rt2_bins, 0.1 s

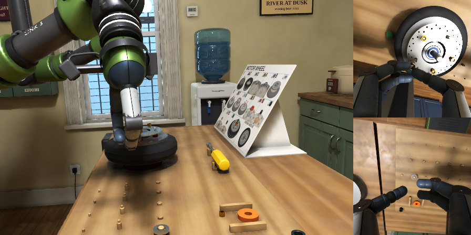R 448 -382 168, 0 0 -100, -20 98 0, 16, tips 0 -17 130, 12 16 131, -12 16 130. L 411 30 141, 0 0 -100, 19 -98 0, 0, tips 0 7 130, 12 -11 131, -12 -6 130. Base. Camera 486 -800 284, 7 98 -18, 100 -8 -4

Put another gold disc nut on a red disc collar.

0 128 128 128 128 128 128 222 128 128 128 128 128 128 128 128 128 128 127 127 128 128 128 255 128 128 128 128 128 128 128 128 128 128 128 128
